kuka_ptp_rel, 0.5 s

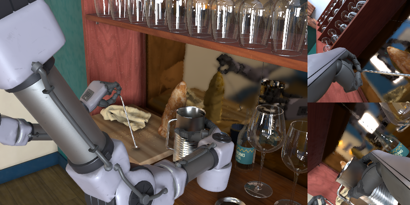R joints 19 10 66 105 -41 -8, 634 -146 1049, 28 96 0, 96 -28 1, 81, tips 15 0 125, 25 97 127, 5 96 125, -15 95 122, -38 93 108. L joints 19 -5 49 -18 47 1, 671 173 1075, 97 -11 -20, -18 21 -96, 0, tips 14 -38 107, 21 -51 109, 5 -45 63, -12 -43 56, -28 -40 51. Torso joints 638. Base. Camera -154 -600 1486, 74 56 -37, 60 -80 0

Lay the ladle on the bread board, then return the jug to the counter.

R: GRIP(66.1)
R: SET_little({little_x 0.2, little_y 0.1, little_z 0.3})
L: PTP_REL {A1 2.22, A2 0.37, A3 -0.26, A4 8.93, A5 -17.85, A6 3.48}
